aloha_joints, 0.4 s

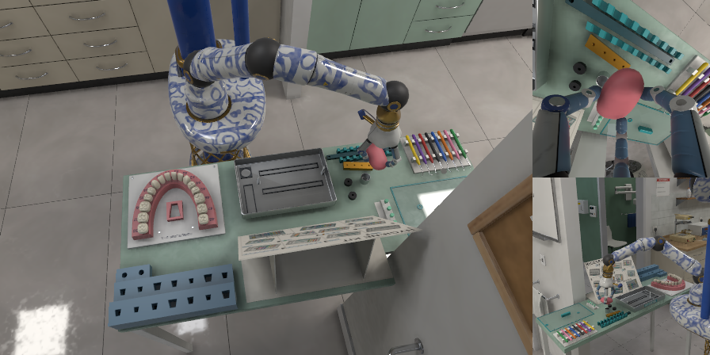R joints -30 48 41 69 -34 65 -12, 425 481 111, 8 12 -99, 10 99 13, 57, tips 0 -39 147, 31 19 146, -29 18 146. Torso joints 541. Base. Camera 936 14 1030, -48 11 -87, 21 98 0
[-0.529, 0.845, 0.723, 1.212, -0.588, 1.133, -0.215, 0.40, 0.000, -0.039, 0.147, 0.031, 0.019, 0.146, -0.029, 0.018, 0.146, 0.541, 0.000, 0.000, 0.000]

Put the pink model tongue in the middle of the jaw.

[-0.227, 0.616, 0.775, 1.633, -0.501, 0.963, -0.317, 0.27, 0.000, -0.026, 0.144, 0.025, 0.008, 0.143, -0.025, 0.010, 0.144, 0.541, 0.000, 0.000, 0.000]
